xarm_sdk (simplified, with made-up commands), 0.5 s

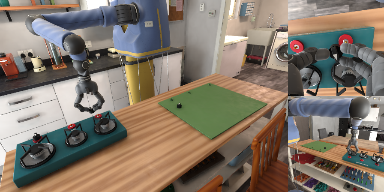R 471 -698 118, -1 -3 -100, 18 98 -3, 19, tips 0 -24 159, 15 17 160, -15 18 160. Base. Camera 1282 -838 584, -76 46 -47, 55 83 -7
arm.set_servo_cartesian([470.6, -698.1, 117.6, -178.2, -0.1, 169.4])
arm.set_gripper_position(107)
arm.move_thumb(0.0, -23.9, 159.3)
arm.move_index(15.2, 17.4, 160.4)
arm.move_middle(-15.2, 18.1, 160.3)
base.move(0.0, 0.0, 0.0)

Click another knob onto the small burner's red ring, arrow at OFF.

arm.set_servo_cartesian([467.3, -810.1, 105.5, -177.6, 0.3, 159.6])
arm.set_gripper_position(25)
arm.move_thumb(0.0, -17.5, 156.2)
arm.move_index(15.2, 12.4, 157.4)
arm.move_middle(-15.2, 12.1, 157.3)
